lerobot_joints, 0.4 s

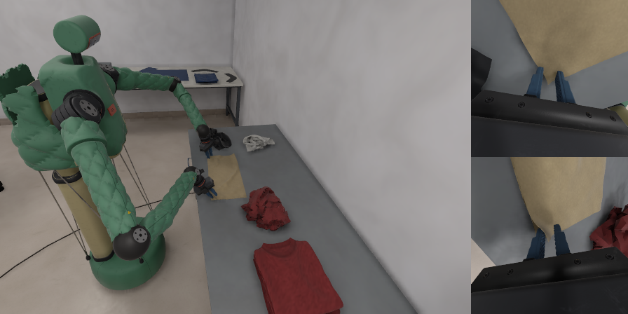R joints 36 55 -73 123 16 -70 164, 628 -225 824, 57 1 -82, 82 0 57, 18. L joints 67 47 -100 114 -129 70 32, 656 170 823, 20 0 -98, -68 -72 -14, 24. Torso joints 808. Base. Camera 492 -1208 1814, 20 79 -58, 98 -21 5
{"right_j1.pos": 36.3, "right_j2.pos": 55.0, "right_j3.pos": -73.3, "right_j4.pos": 123.1, "right_j5.pos": 16.0, "right_j6.pos": -69.9, "right_j7.pos": 164.5, "right_grip.pos": 16, "left_j1.pos": 66.6, "left_j2.pos": 46.6, "left_j3.pos": -99.9, "left_j4.pos": 113.7, "left_j5.pos": -128.8, "left_j6.pos": 69.8, "left_j7.pos": 32.3, "left_grip.pos": 22, "t1.pos": 808.4, "forward.pos": 0.0, "left.pos": 0.0, "turn_left.pos": 0.0}

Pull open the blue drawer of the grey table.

{"right_j1.pos": 31.6, "right_j2.pos": 56.1, "right_j3.pos": -65.4, "right_j4.pos": 128.7, "right_j5.pos": 20.0, "right_j6.pos": -74.2, "right_j7.pos": 156.6, "right_grip.pos": 21, "left_j1.pos": 70.2, "left_j2.pos": 49.3, "left_j3.pos": -99.6, "left_j4.pos": 118.4, "left_j5.pos": -125.3, "left_j6.pos": 71.8, "left_j7.pos": 26.8, "left_grip.pos": 26, "t1.pos": 808.6, "forward.pos": 0.0, "left.pos": 0.0, "turn_left.pos": 0.0}
